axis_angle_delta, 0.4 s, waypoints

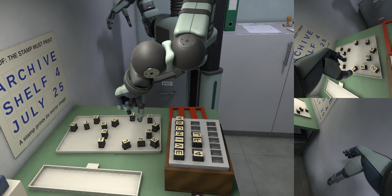R 282 -139 251, 0 0 -100, 100 0 0, 81, tips 13 -10 103, 18 89 104, 3 90 105, -11 90 102. L 415 436 120, -3 0 -100, -31 95 1, 20, tips 13 -16 104, 13 -62 105, 5 -36 62, -8 -33 55. Base. Camera 547 906 425, -30 -83 -47, -93 37 -5

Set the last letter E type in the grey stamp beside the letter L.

right position: 0.0 -0.1 0.0
left position: 5.7 -11.3 -4.8; rotation: -0.01 -0.05 -1.00 27.6; thumb: 0.0 0.1 0.0; index: 0.0 0.0 0.0; middle: 0.0 0.0 0.0; ring: 0.0 0.0 0.0
base: 0.0 0.0 0.0
